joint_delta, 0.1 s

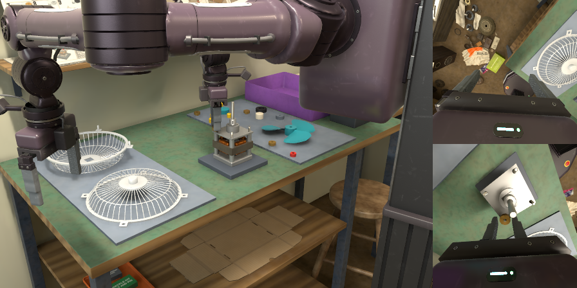R joints 96 25 -110 96 -72 3 114, 472 -86 129, 0 0 -100, -72 69 0, 31. L joints 114 76 -119 93 -84 5 125, 443 462 196, 0 0 -100, 33 -95 0, 110. Torso joints 780. Base. Camera -218 866 589, 54 -74 -41, -81 -58 -1

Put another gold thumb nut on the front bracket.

R562500469520512549491508 L503501502501496500500500 T498 B500500500
